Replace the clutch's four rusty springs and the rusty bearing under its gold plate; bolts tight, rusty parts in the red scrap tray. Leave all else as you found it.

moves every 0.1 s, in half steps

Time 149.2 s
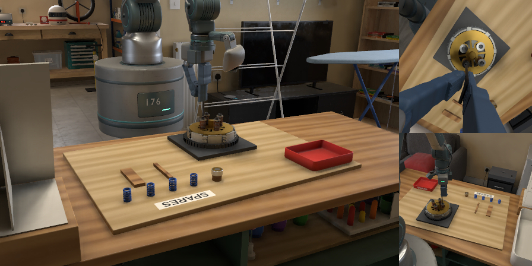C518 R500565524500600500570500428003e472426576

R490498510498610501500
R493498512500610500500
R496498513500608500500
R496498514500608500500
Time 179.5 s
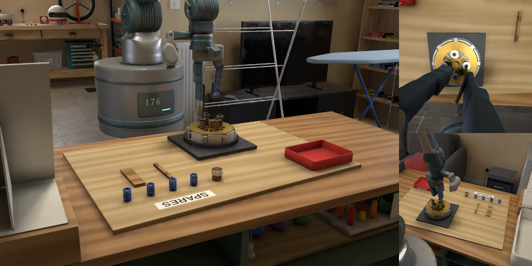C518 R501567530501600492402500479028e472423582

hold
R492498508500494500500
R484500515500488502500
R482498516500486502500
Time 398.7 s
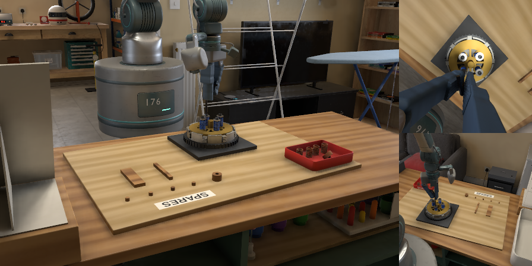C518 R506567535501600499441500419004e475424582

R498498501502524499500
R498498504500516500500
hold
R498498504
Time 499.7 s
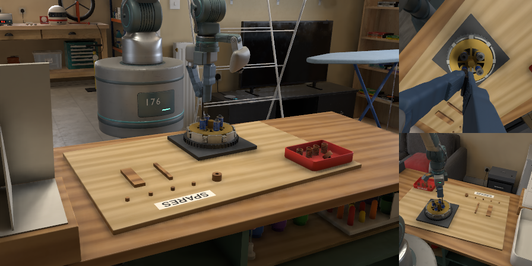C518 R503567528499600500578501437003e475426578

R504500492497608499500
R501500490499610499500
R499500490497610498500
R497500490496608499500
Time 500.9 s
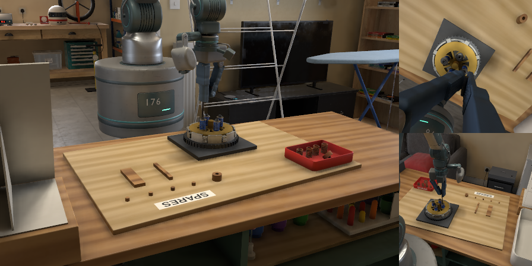C518 R503566524499600501429500429003e474427576

R503492506500412500500
R504498507500396500500
R503498510500392500500
R501498510500390500500
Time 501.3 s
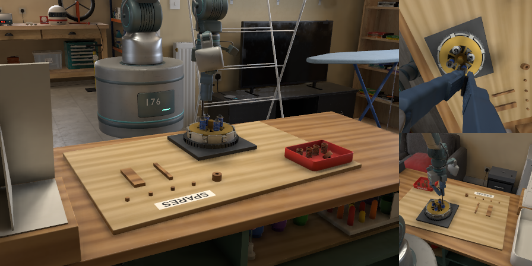C518 R504565526498600500500500400003e475426578

R499498510500390500500
R497498510500390500500
R495496509500388500500
R493498508502388501500
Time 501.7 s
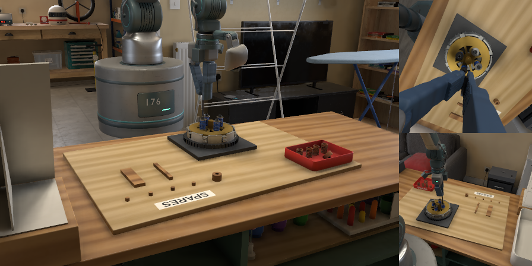C518 R503565528499600498575500434003e474425579

R493498507501388501500
R492498506502390499500
R491498504500390500500
R490498502500390500500
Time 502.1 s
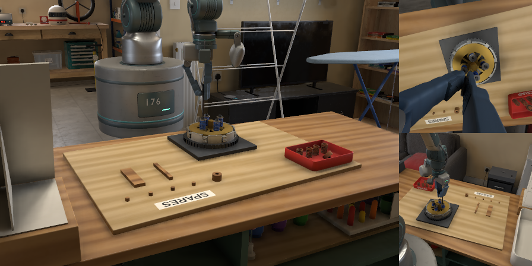C518 R502566528500600499599500511003e473425579

R492496502500388502500
R492496500500388502500
R490498498500388500500
R491498496500388500500
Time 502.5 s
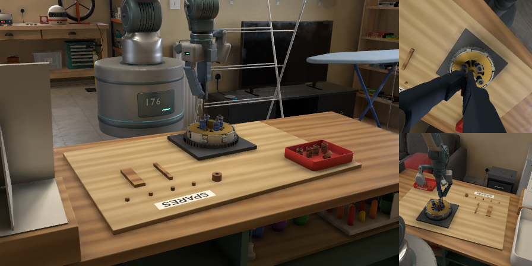C518 R500565528502600499558500582003e472424579

R495498494501388502500
R497498495499388503500
R498498494498390501500
R500498494500390500500
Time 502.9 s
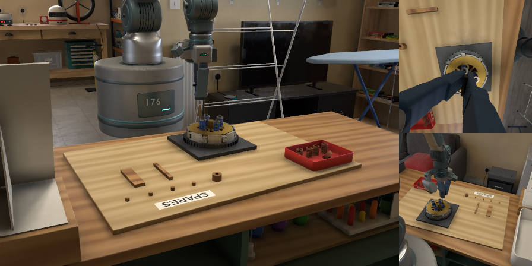C518 R500565526501600500478500597003e472425578

R501498494500390502500
R503498492499388502500
R503498495500390500500
R503498497500410500500
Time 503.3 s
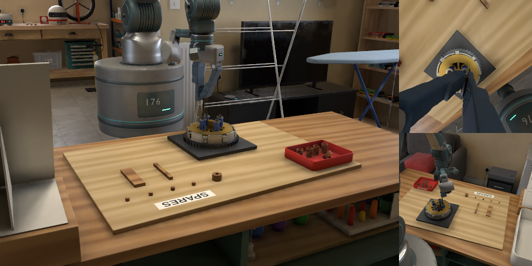C518 R500566524500600502413500550003e472426577

R502498499500436500500
R501496502500466500500
R501496502
hold
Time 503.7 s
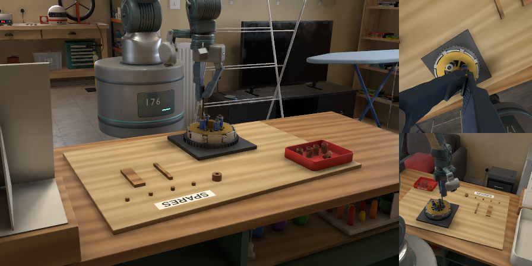C518 R501565524500600502405500530003e473426576

R500498500500498500500
hold
R499498502
hold
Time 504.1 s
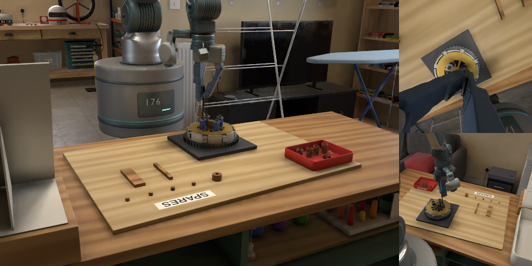C518 R501565524500600502404500529003e473426576

R499500502
R498502501
R498506501
R499508502
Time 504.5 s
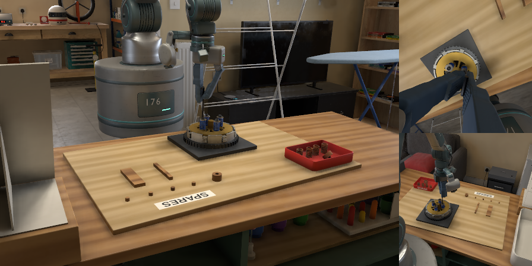C518 R501567524500600502404500529003e473427576

R499506502
hold
hold
R497500503498528501500
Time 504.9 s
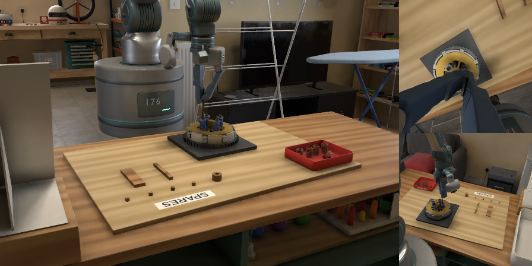C518 R501567524500600502405500532003e473427575

R495500506498558501500
R494500507499582498500
R495500507501600497500
R496500508502608499500
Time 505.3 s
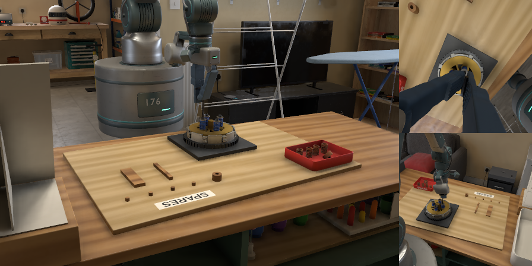C518 R499567525501600501444500583003e472426576

R498500509500608500500
R500500509500608500500
R502500509501608498500
R503500508500608498500
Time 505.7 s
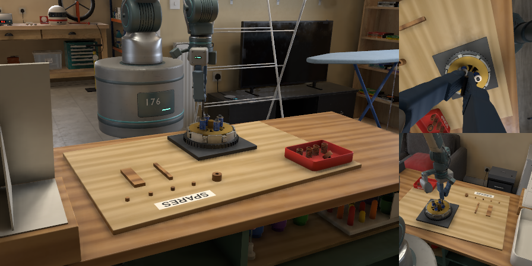C518 R499567527501600500521500598003e472426577

R505500508500608498500
R506500506499608498500
R507500505499610498500
R508500503497610497500
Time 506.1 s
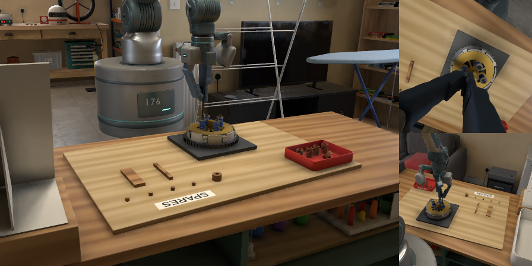C518 R501567529500600500586501551003e473426578

R507500500497610498500
R507500499499608497500
R507500498499608498500
R506500496498610498500
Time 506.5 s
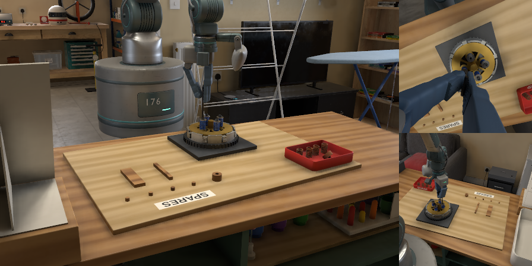C518 R502567529499600500596500473003e474426578

R505500495498610498500
R504498494497608499500
R503498493497606499500
R501498490497606500500
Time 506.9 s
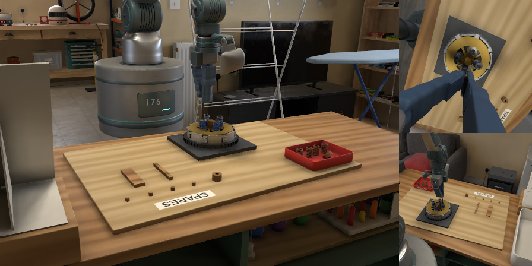C518 R504567527499600500547501411003e475426577

R499498490497608501500
R497498490497610501500
R496498491498608502500
R494498492498608500500
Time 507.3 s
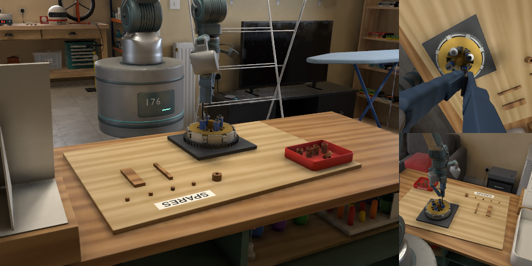C518 R504567525499600501467501405003e475427576

R492498494498604500500
R494498496498586501500
R493498497498560501500
R496492499499526501500
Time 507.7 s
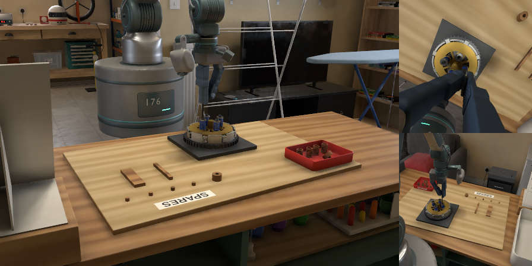C518 R503567525500600501422501437003e474427575

R499484502499490502500
R500484503499446502500
R503492505500410500500
R504498507500394500500
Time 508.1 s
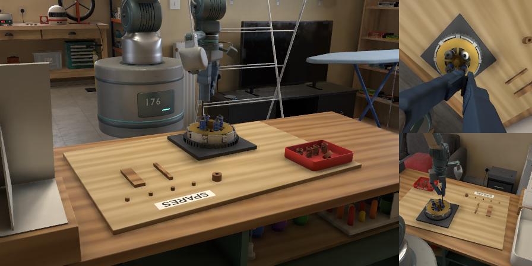C518 R503565525499600501459500409003e474427577

R503498510500392500500
R501498510500392500500
R499498510500390500500
R497498510500388500500
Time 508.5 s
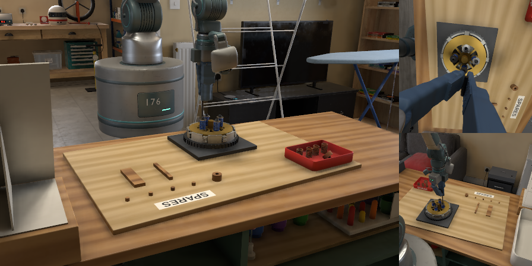C518 R504566527498600499540500408003e475426578

R495496509500388500500
R495498509500388500500
R493498507500390500500
R492498506501390502500
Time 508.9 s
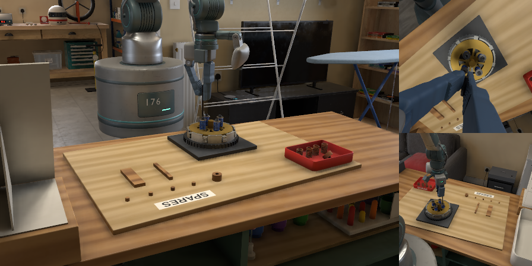C518 R502566528500600498595500469003e474425579

R491498504501390502500
R490498502500390500500
R490496500500388500500
R492496498500388500500
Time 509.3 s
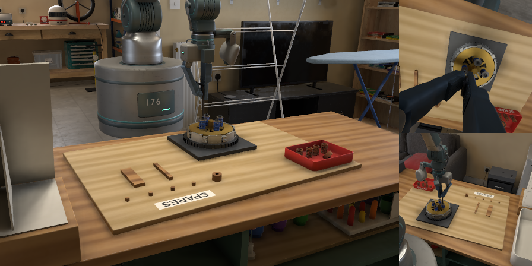C518 R501565528501600499586500551003e472424579

R492498499501388503500
R492498497500388503500
R495498494500388500500
R497498495500388500500
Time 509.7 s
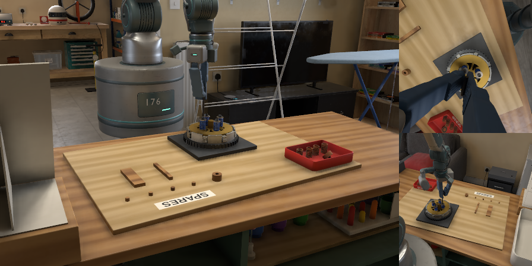C518 R500566527502600500519500598003e472425578

R498498494500390500500
R499498494500390502500
R499498494500390502500
R502498494498388499500
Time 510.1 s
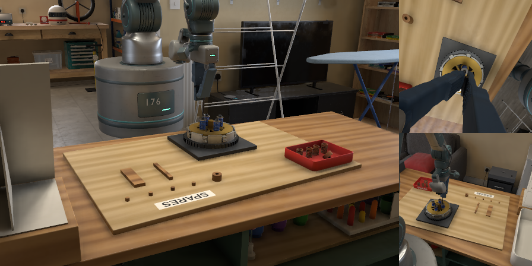C518 R500566525501600501440499580003e472426577

R503498495498390499500
R503498497499410501500
R503496500500436500500
R501496502500466500500
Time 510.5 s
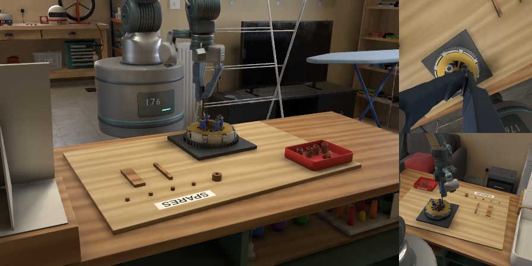C518 R501566524501600501405500532003e472426576

hold
R501498502500498500500
hold
hold
R499500503
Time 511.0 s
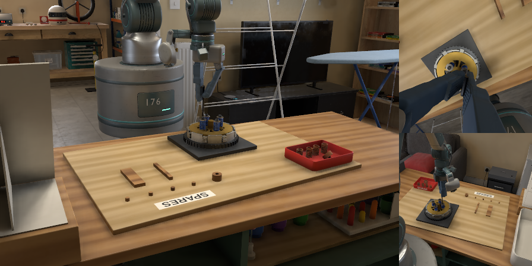C518 R501566524500600501405500530003e473426576

R499502503
R501506502
R501510502
hold
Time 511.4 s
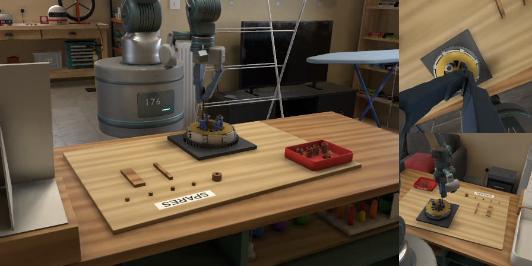C518 R501567524500600501405500530003e473427575

R499502503
hold
hold
R497500503500528500500
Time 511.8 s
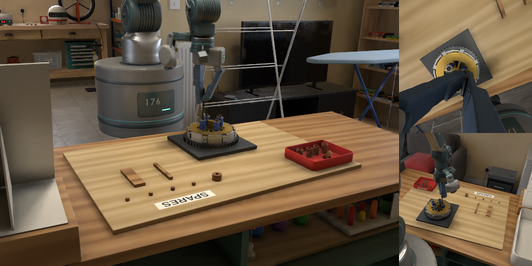C518 R501567524500600501405500533003e473427575

R495500506500562500500
R494500507499590498500
R495500507499606498500
R497500508502614499500
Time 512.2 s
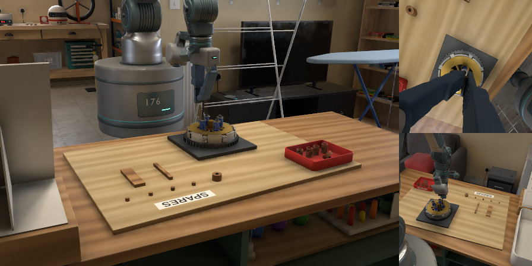C518 R500567526501600500448500586003e472426576

R498500509501614498500
R500500509501614498500
R502500509500614498500
R504500508500614498500
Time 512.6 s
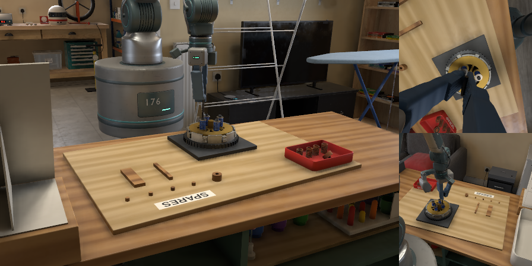C518 R500567527501600500530500595003e472426577

R506500507500614498500
R507500506499614498500
R508500504499614498500
R509500502499616499500
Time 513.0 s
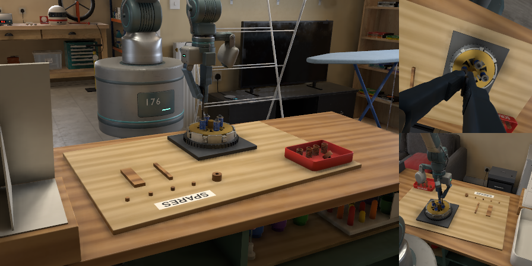C518 R501567529499600499592501540003e473426578

R509498500499612497500
R506498500499592497500
R504498498498562498500
R500498500498506498500
